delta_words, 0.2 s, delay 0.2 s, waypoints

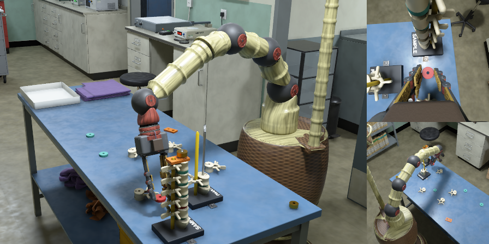R -59 672 1192, 18 93 -31, -87 0 -50, 35. Base. Camera 749, 1 35 94, 100 -2 0

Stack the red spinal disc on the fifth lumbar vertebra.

R right 2 up 130 away 12 cw 26 close 12 B500500499
